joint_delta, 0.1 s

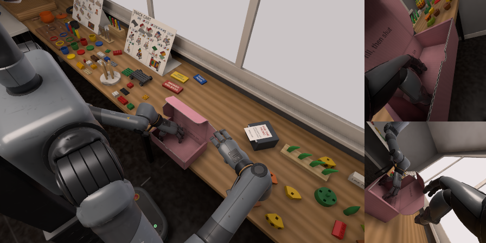R joints -5 46 1 103 122 -68 -98, 475 -223 1013, 37 59 -71, -5 78 62, 66, tips 16 5 124, 27 87 125, 6 89 124, -16 89 121. L joints -2 25 -49 104 5 -47 14, 416 30 818, 1 0 -100, -77 64 -1, 76, tips 17 0 123, 28 -93 125, 6 -94 124, -17 -93 121. Torso joints 797. Base. Camera 95 -462 1710, 39 48 -79, 78 -63 0

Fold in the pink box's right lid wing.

R664518416324468390542501t500500500i500501500m500500500r500500500 L501498499489504504500501t502499500i500500500m500497501r500500500 B500500500
